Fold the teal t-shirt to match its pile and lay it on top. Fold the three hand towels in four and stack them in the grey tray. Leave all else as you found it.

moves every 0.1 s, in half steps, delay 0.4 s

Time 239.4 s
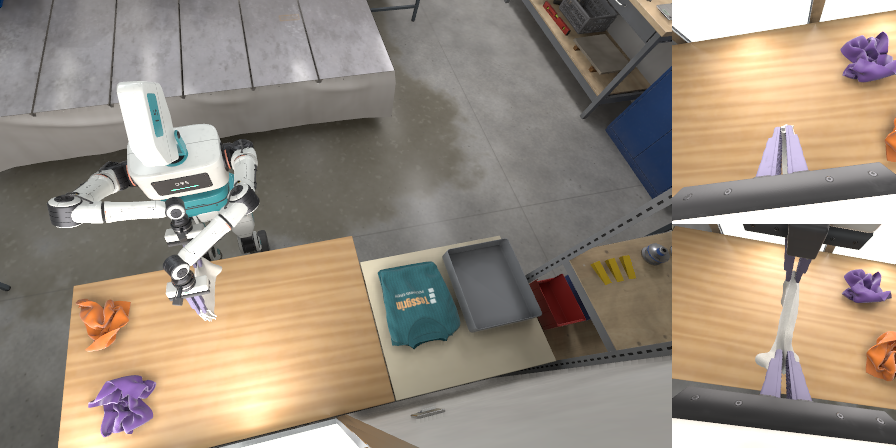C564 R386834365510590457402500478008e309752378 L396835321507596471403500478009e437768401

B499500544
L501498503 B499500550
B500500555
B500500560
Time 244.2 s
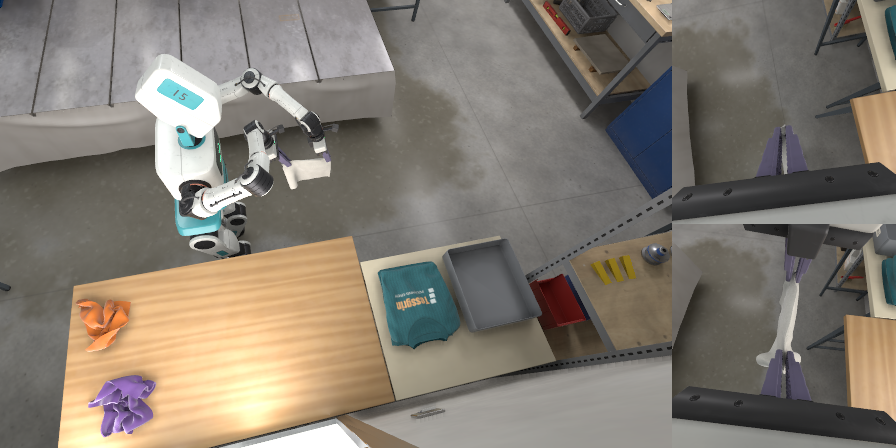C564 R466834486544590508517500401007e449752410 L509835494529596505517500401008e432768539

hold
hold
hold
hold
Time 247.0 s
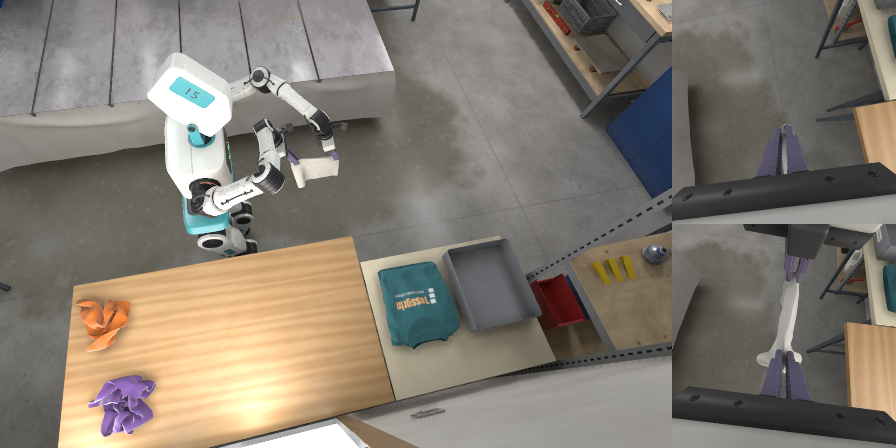C564 R476834489544590508518500402007e460752413 L520835497529596506517500402008e443768541

B548500502
B552500502
B555500502
B558500503
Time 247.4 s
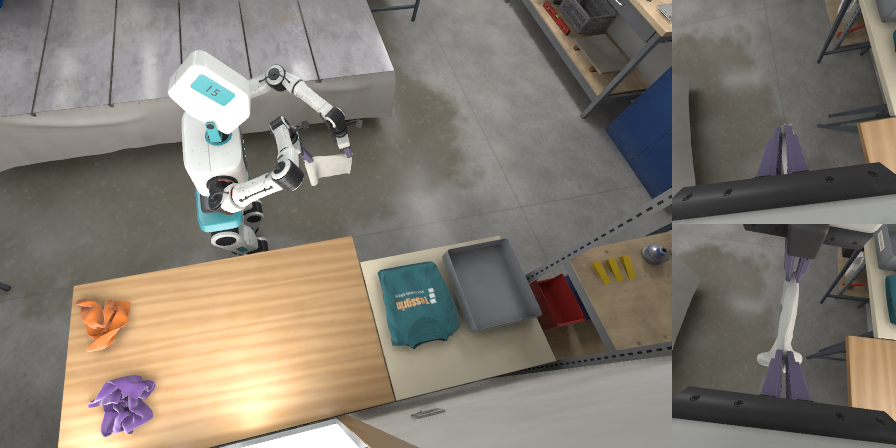C564 R495834493544590508518500402007e481752418 L538835502529596506518500402008e463768546

B561500503
B563501503
B565501502
B568500503
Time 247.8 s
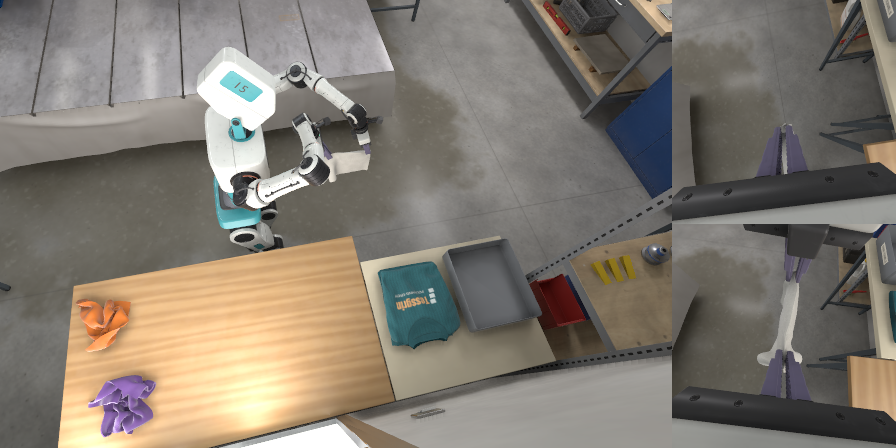C564 R517834499544590508519500402007e505752424 L561835508529596506519500402008e486768552

B570500503
B571500503
B571500503
B572500503
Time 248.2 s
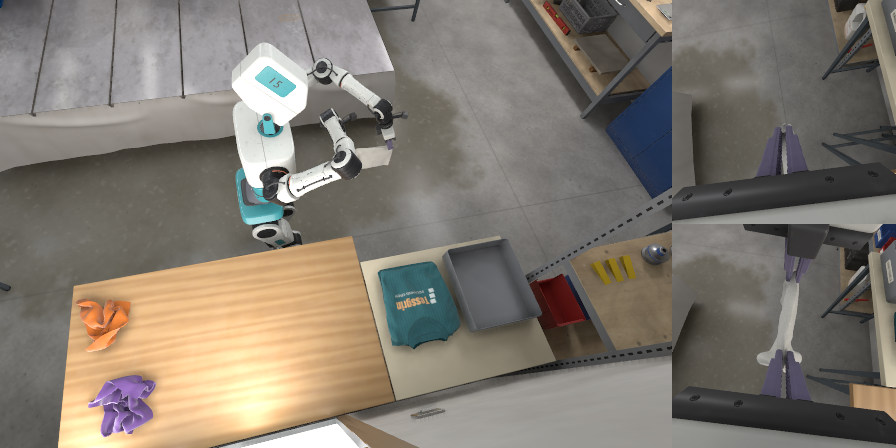C564 R545834507543590509520500402007e534752431 L588835516529596506519500402008e514768559

B574500503
B575500503
B574500503
B574501503
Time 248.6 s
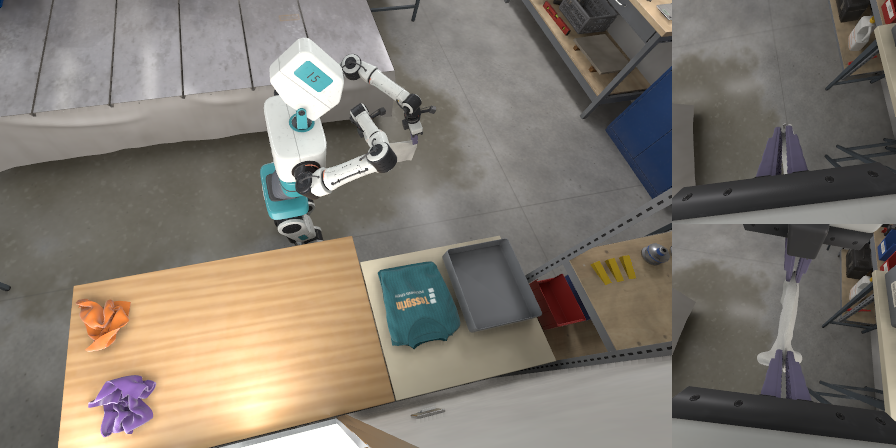C564 R571834514543590509520500402007e557752437 L615835524529596506520500402008e536768565

B574501503
B573500503
B572500503
B571500503
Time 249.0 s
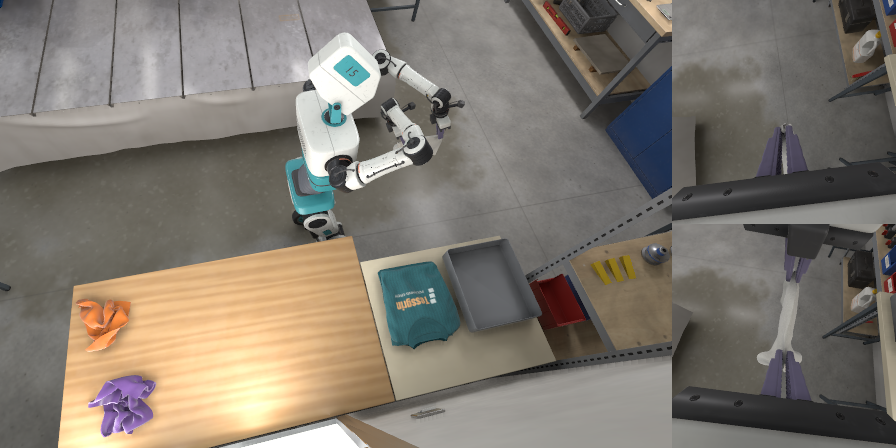C564 R607834524543590510522500402007e598752449 L651835534528596507521500402008e575768576

B569500503
B568500503
B566500503
B564500503
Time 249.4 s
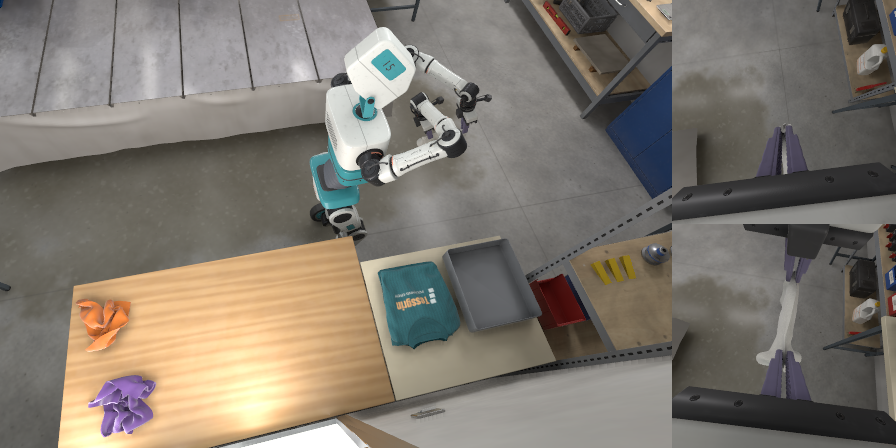C564 R638834533543590510522500403007e629752458 L681835544528596507522500402008e606768585

B561500503
B559501503
B556501502
B553500502
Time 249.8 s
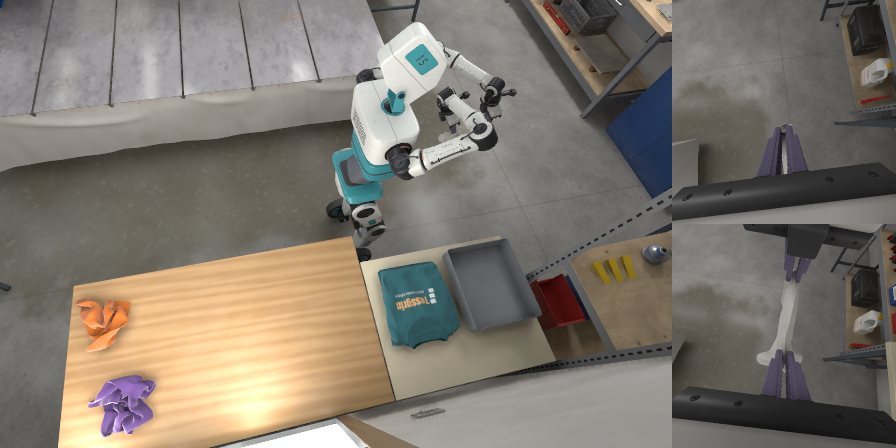C564 R667834542543590510523500403007e658752466 L710835553528596507523500403008e633768593

B549500502
B546500502
B542500502
B539500502
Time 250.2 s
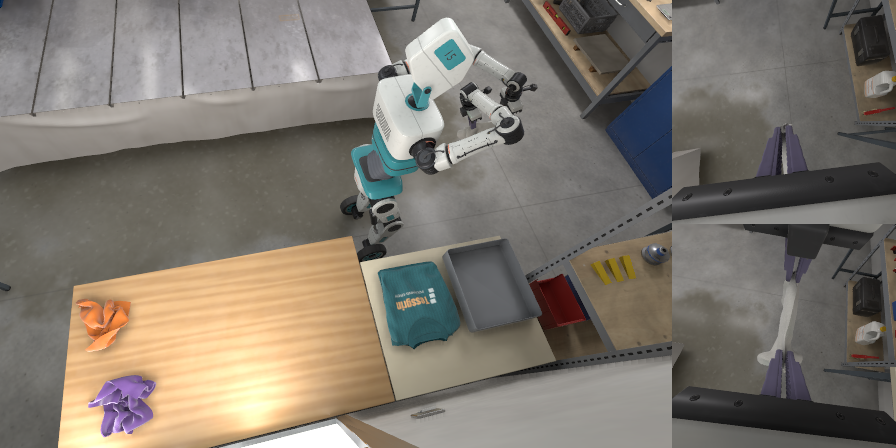C564 R691834550543590511524500403007e682752474 L734835561528596507524500403008e657768601

B535500501
B531500501
B527500501
B522500501
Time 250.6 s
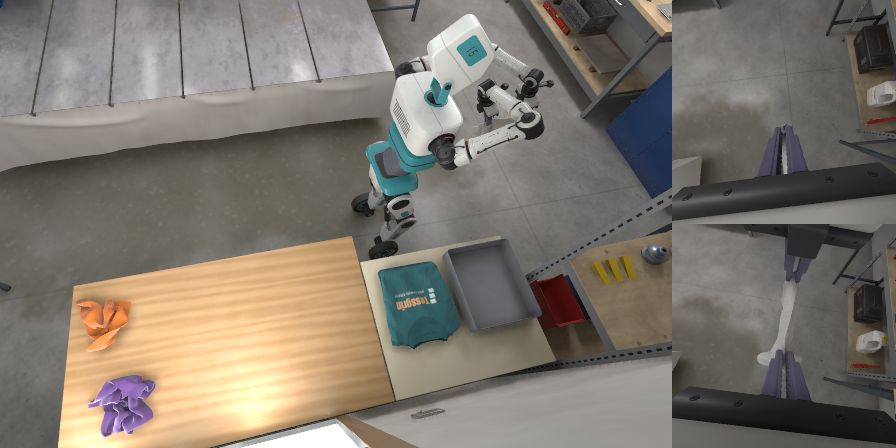C564 R710834556543590511525500403007e701752480 L753835568528596508525500403008e675768607

B518500501
B514500501
B509500500
B505500500
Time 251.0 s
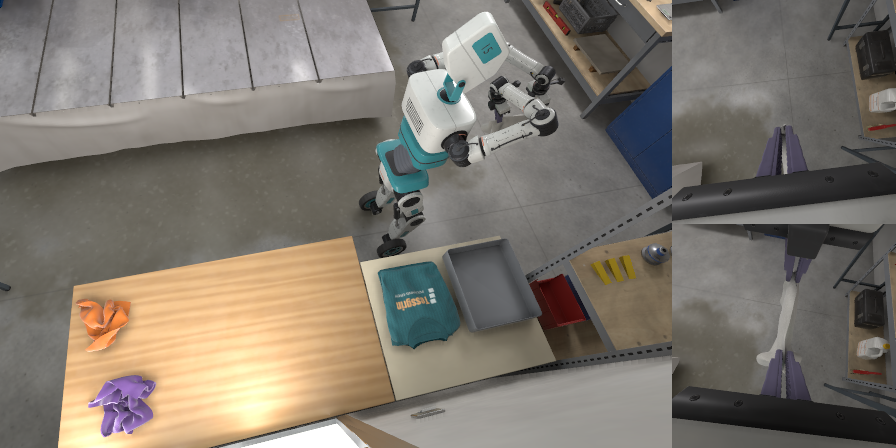C564 R723834560543590511525500403007e713752483 L766835572528596508525500403008e686768610

B501500499
B500500494
B501500487
B502500480
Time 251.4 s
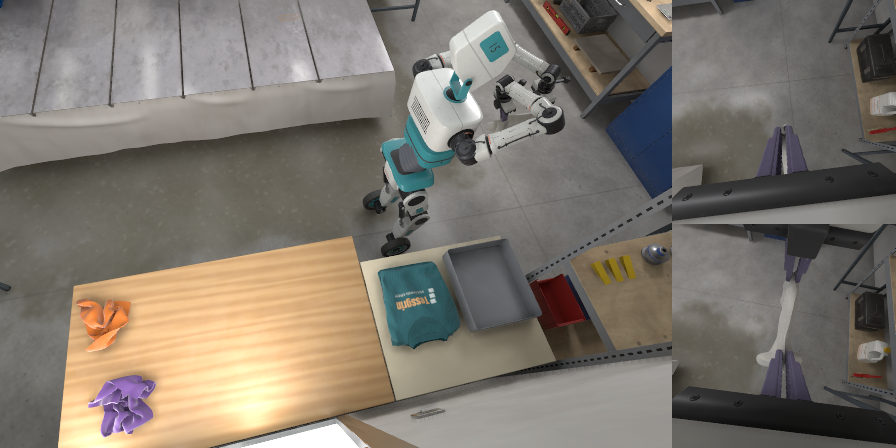C564 R728834562543590511525500403007e717752485 L771835573528596508525500403008e690768611

B502500474
R501500498 L501500498 B502500467
B503500461
B503500455
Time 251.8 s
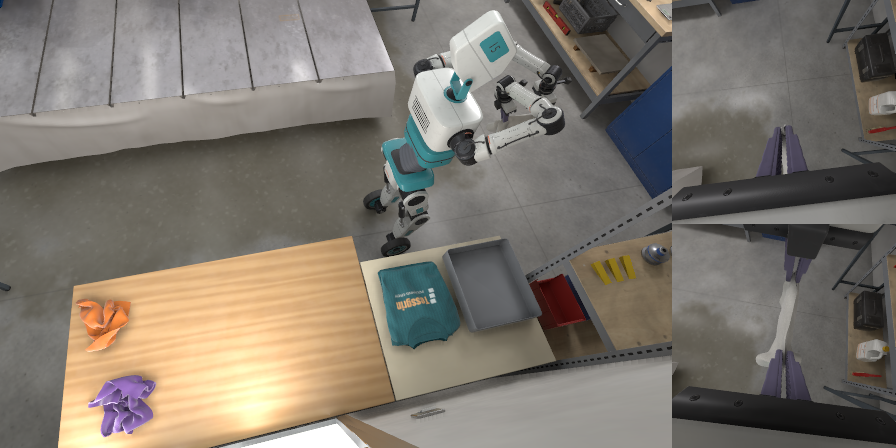C564 R729834559543590510523500403007e716752482 L772835570529596507522500403008e693768609

B504500449
B504500444
R498498499500502500500 L499500497500502500500 B504499439
B504499435
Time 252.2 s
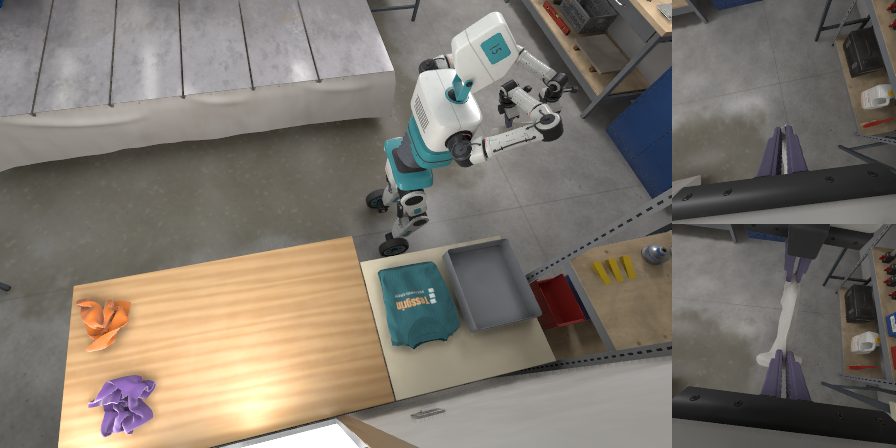C564 R731834550544590506514500401007e712752474 L775835556529596504514500401008e700768603

B505500431
B505500427
R500500500 B505500424
R499500497 B506500421
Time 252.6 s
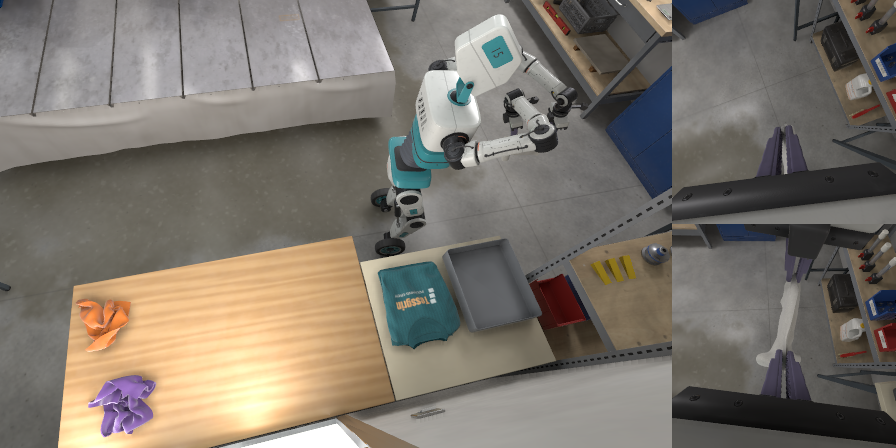C564 R734834529544590497494500400007e699752457 L779835527529596499494501400008e716768585

B506500419
B506499418
B506499418
L498498499498502499500 B506499417
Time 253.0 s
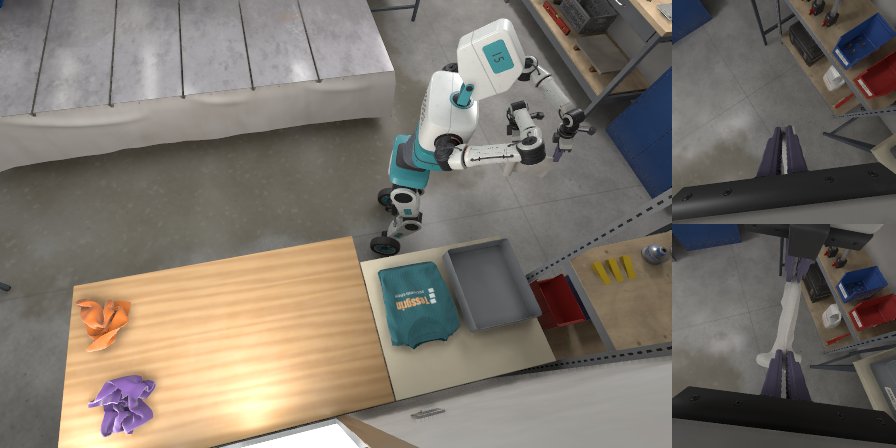C564 R733834505543590488472500404007e681752443 L775835493528596492472501404008e727768564

B505500417
B505500418
B505500420
B506499421
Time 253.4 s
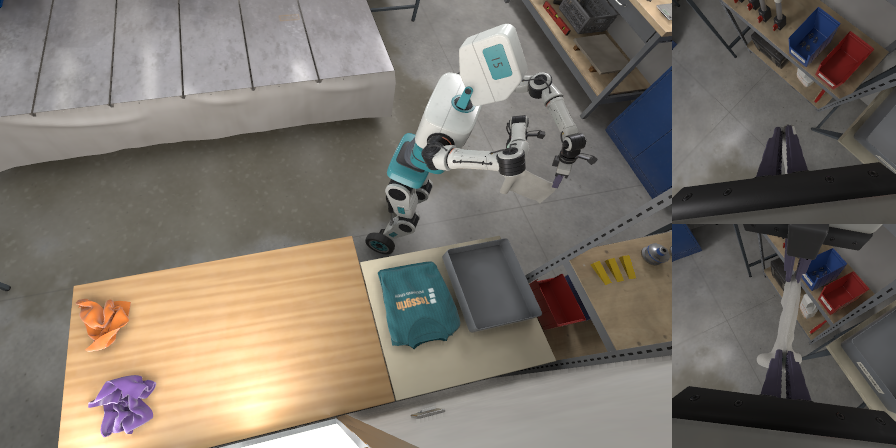C564 R726834482539590479451500413007e664752434 L765835461526596486451501413008e733768544

B506499423
B505500427
B504500431
B504500434
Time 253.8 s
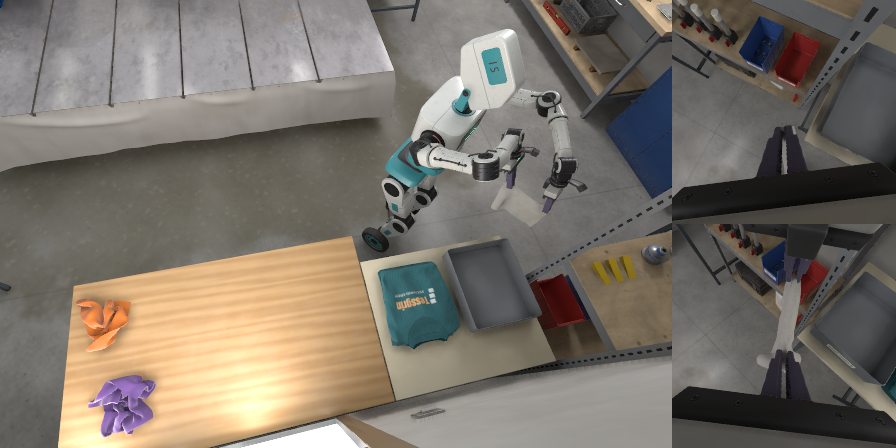C564 R712834460532590470431500428007e640752428 L744835429521596480431500428008e734768518

B505500438
B504500443
R502500501 L503500499 B504500449
B503500454
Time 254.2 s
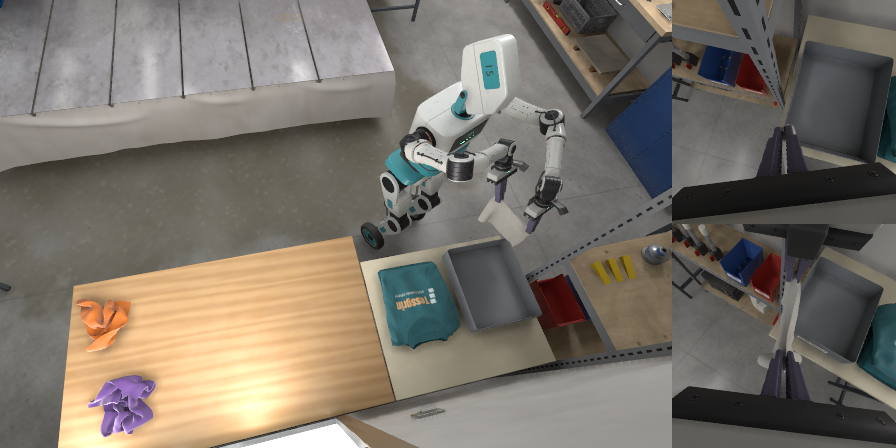C564 R695834443524590463416500445007e618752428 L719835406516596475416500446008e730768494

B503500460
B502499466
B502500473
L502500501 B502500479
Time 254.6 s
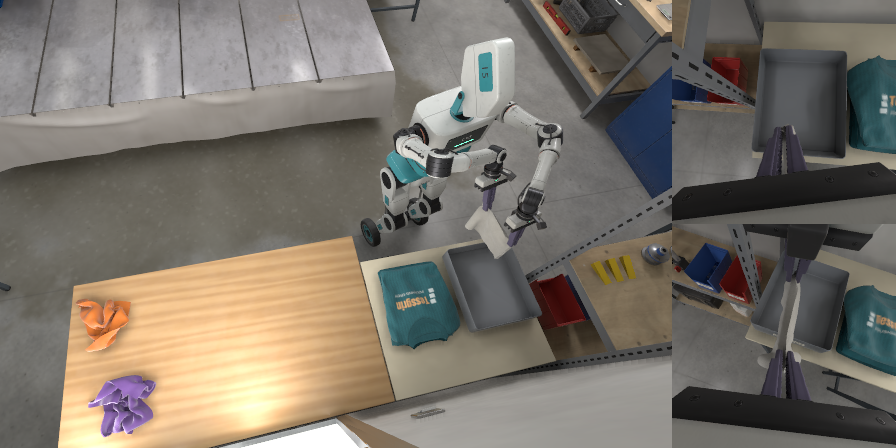C564 R679834432518590459408500461007e601752431 L697835391512596473408500461008e723768477

R502500501 B501500486
L503500499500500500500 B500500493
R502500501
hold
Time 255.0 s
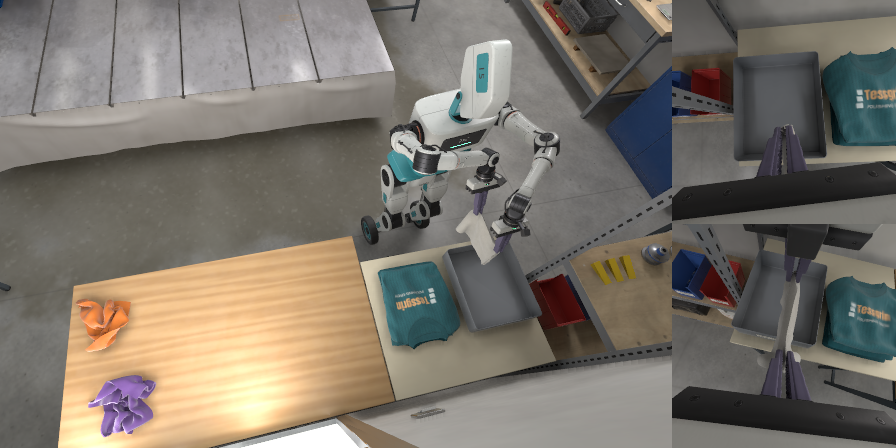C564 R669834427513590458404500471007e591752435 L682835385509596472404500472008e717768467

hold
L500500500
hold
hold
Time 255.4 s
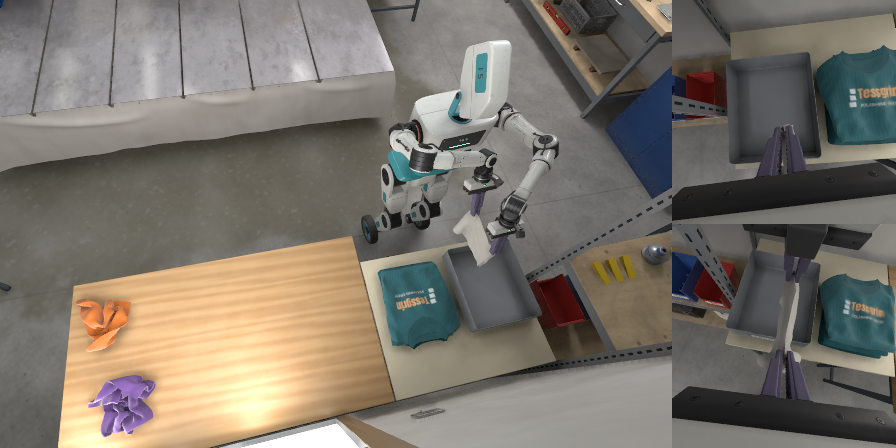C564 R667834426512590457404500474007e589752436 L679835383508596472403500474008e716768464

hold
L500500500
hold
hold
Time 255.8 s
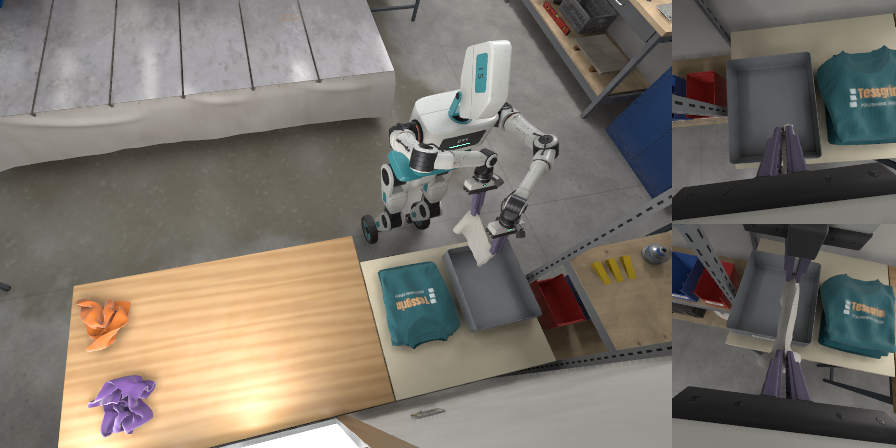C564 R667834426512590457404500474007e589752436 L679835383508596472403500474008e716768465

hold
hold
B503500500
B513500500
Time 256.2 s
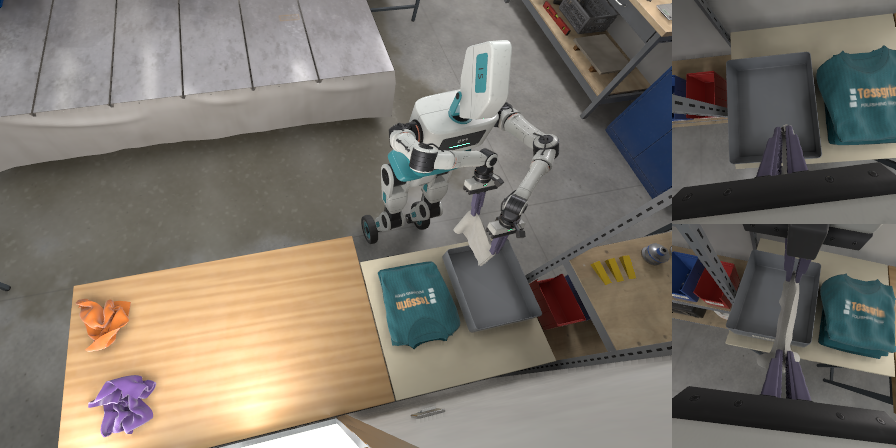C564 R667834426512590457404500474007e589752436 L679835383508596472403500474008e716768465

B528500499
B542500498
B551500497
B556500497
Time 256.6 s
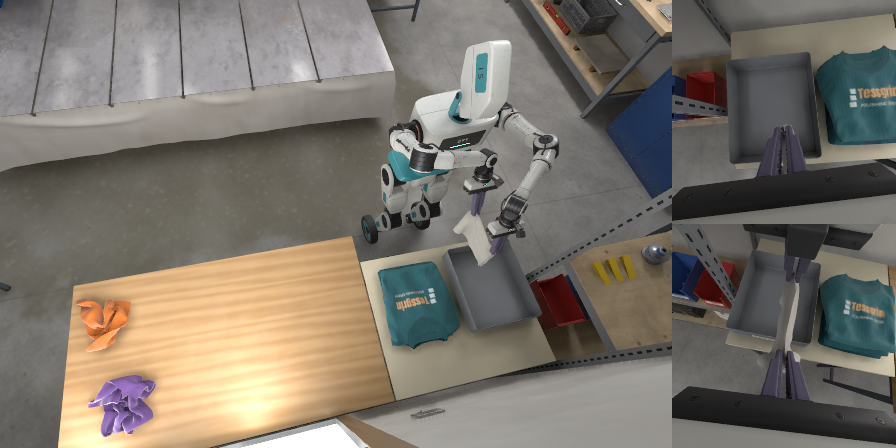C564 R667834426512590457404500474007e590752434 L679835383508595471403500474008e717768462

B555500498
B550500498
B540500498
B526500499
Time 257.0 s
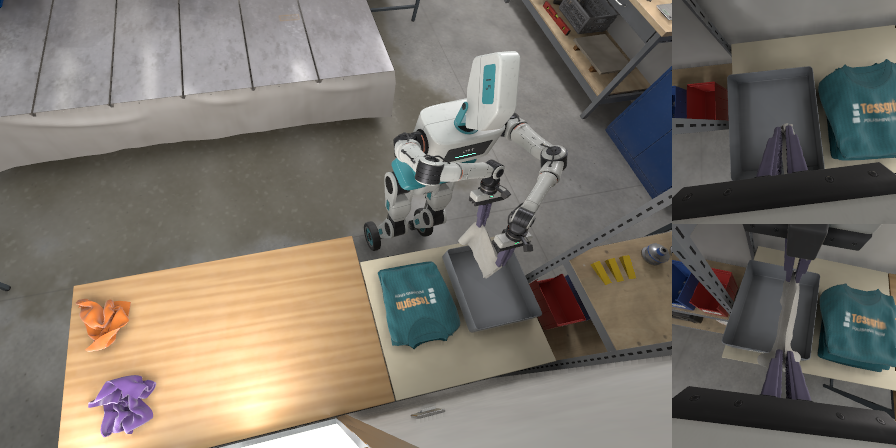C564 R671834410512590457403500474007e594752420 L683835367508595471403500474008e721768448

B511500500
hold
hold
hold
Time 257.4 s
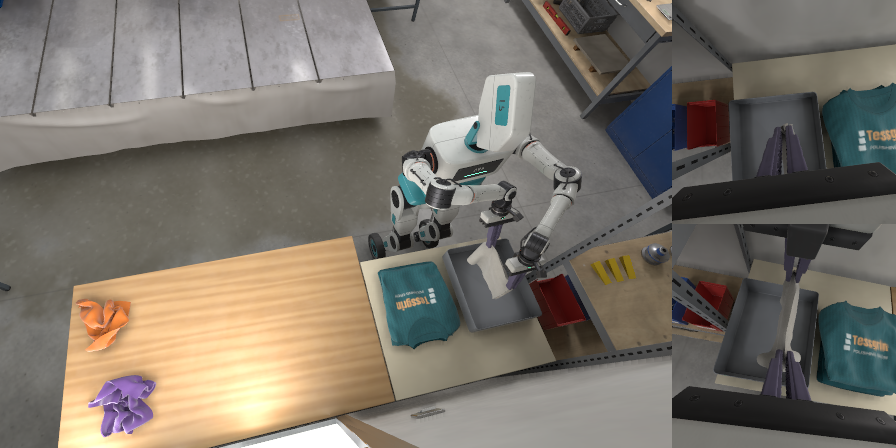C564 R677834388511590457403500475007e600752399 L689835345508596472403500475008e727768426

hold
hold
hold
hold
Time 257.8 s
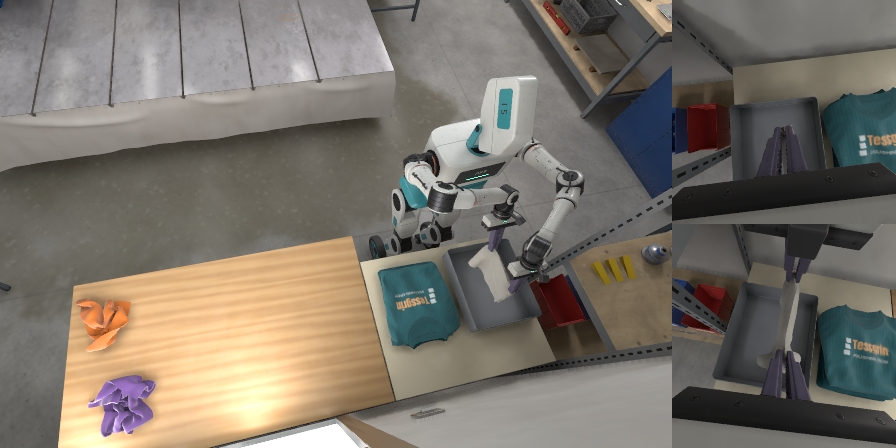C564 R678834386511590457403500475007e600752397 L689835343508596471403500475008e727768424

R500508500e500508500 L500508500e500508500
R500524500e500524500 L500524500e500524500
R500540500e500538500 L500540500e500538500
R500548500e501544498 L500550500e501546498
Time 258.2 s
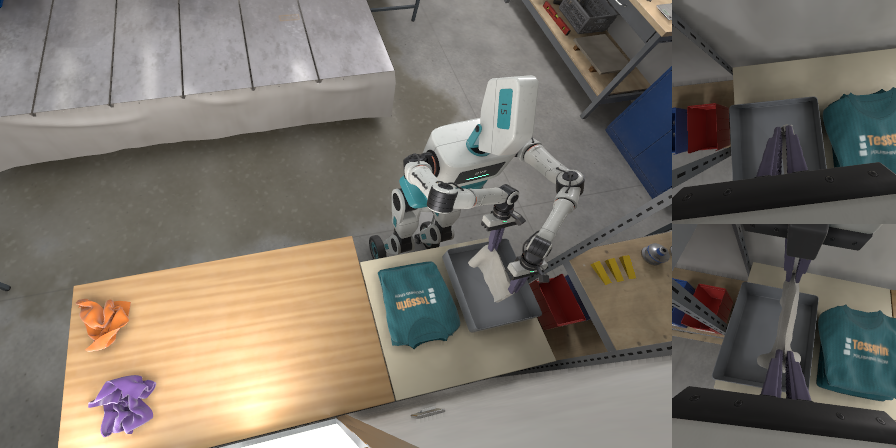C564 R678834386511590457403500475007e600752397 L689835343508596471403500475008e727768424

R500550500e502544497 L500550500e501546498
R500544500e501542498 L500544500e501542498
R500530500e498536503 L500530500e499536502
R500514500e495522504 L500514500e499522502
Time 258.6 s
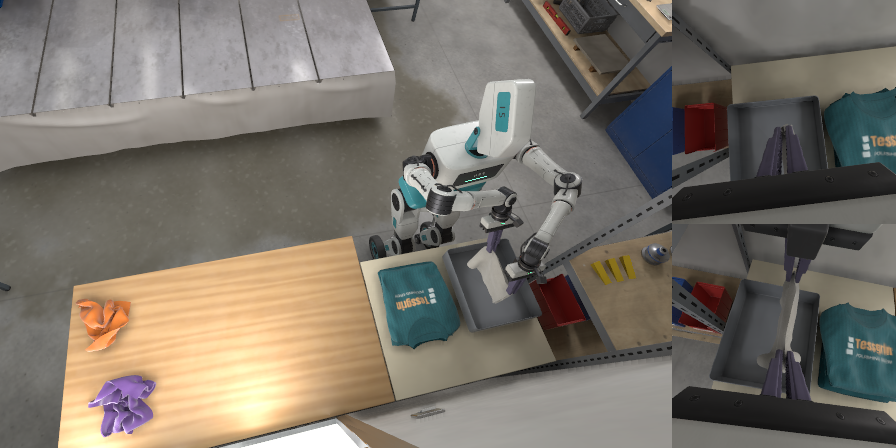C564 R678839386511590457403500475007e601757397 L689840343508596472403500475008e727773424

hold
hold
hold
hold
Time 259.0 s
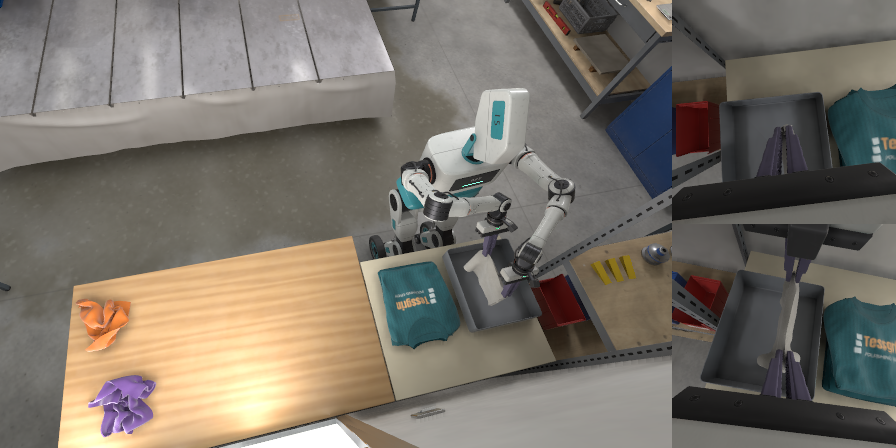C564 R678849386511590457403500475007e601766397 L689850343508596472403500475008e728782424

hold
hold
hold
hold
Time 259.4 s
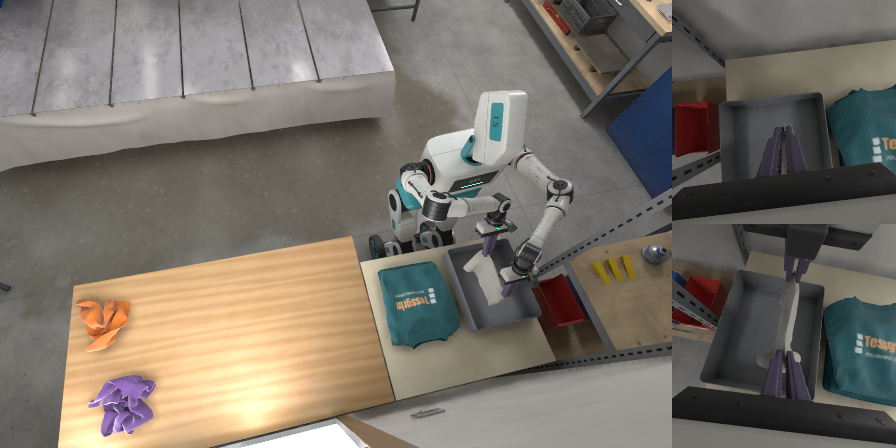C564 R678849386511590457403500475007e600767397 L689850343508596471403500475008e727783424

hold
R513500501501502494500 L512500500502502497500
R531502499504502486500 L529502498502502492500
R549504499503504479500 L545506498505504487500
R563508500504504473500 L557508498507504483500
R567514504505504471500 L563512500506504482500
R568518507505504471500 L563518502505502480500
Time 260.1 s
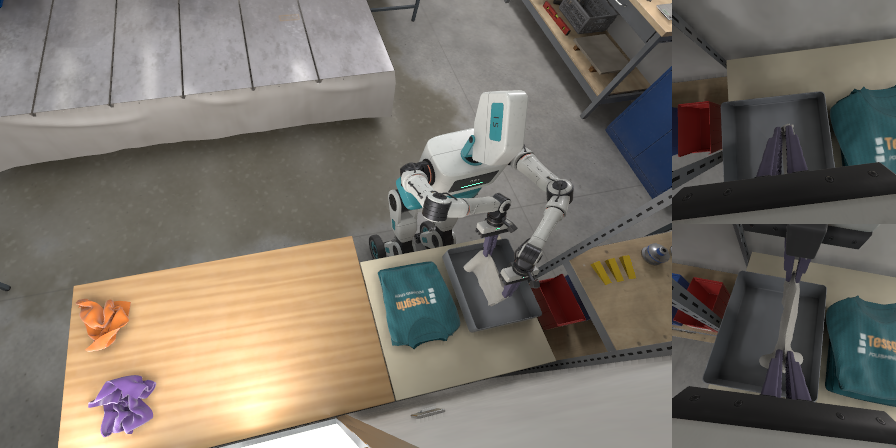C564 R681849386515590458403505476007e601768396 L692850343510596472403503476008e727783424

R566524510506502474500 L560522507505502480500
R560528512504500477500 L558526511505502480500
R554536511505500480500e525528489 L556534512504500481500
R550540510504500481500e525528489 L550540510503500483500
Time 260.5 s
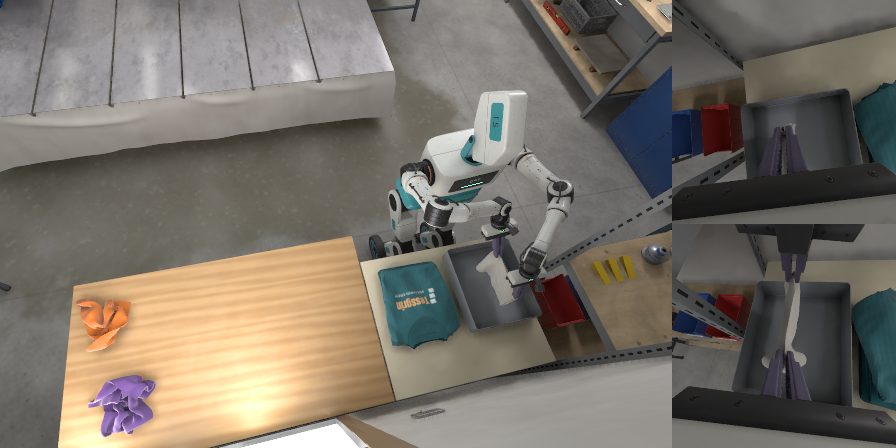C564 R693852387530587460405523479007e603771394 L704852343520595476404515478008e728784423

R536534509503498488500 L537536508503500488500
R522526506502498492500 L524528507502500492500
R508522502500500496500 L508522502
R496522500 L496522500
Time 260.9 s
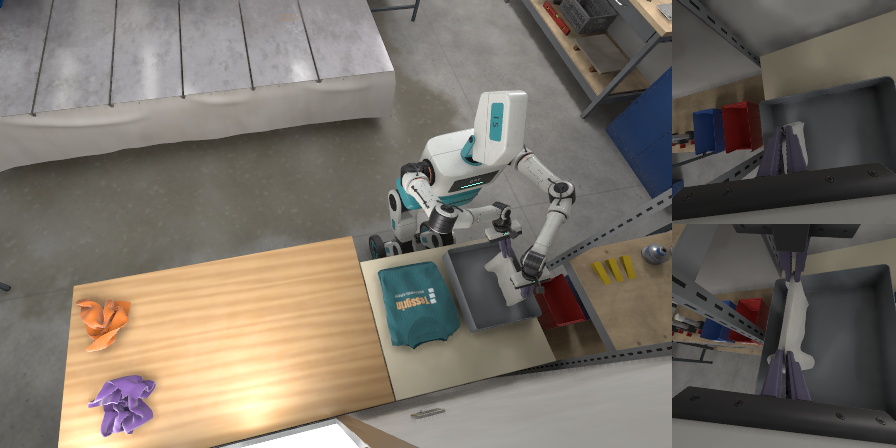C564 R706859389543582463410539481007e609778391 L716859345533592479407529479008e731785424

R485528498500500500500 L486528496
R480534495499500502500 L481534496500500500500
R476536493501500503500 L476536493499500502500
R474536494500500504500e491510495 L474534494498500503500
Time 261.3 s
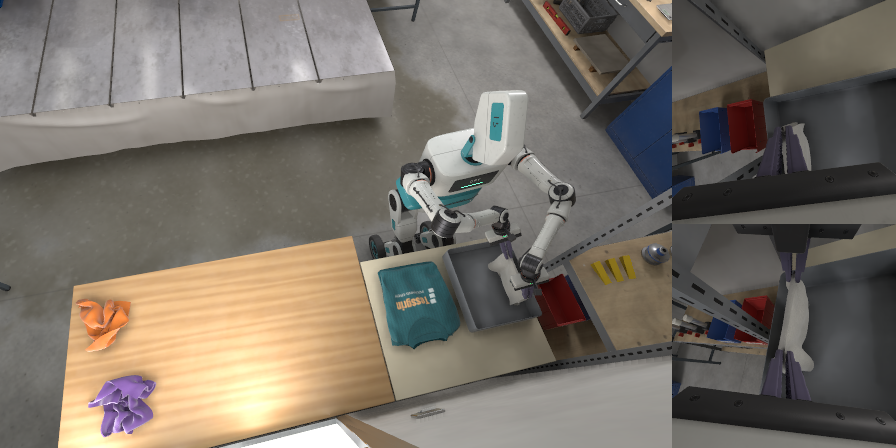C564 R710865390547580464412543481007e613783389 L720866346537591480408534480008e732788423

R471534495499500506500 L471534495499500506500
R469530494499500506500 L469530494498500508500
R467530493499500506500 L467530493498500508500
R466528494498500508500 L466530492498500508500
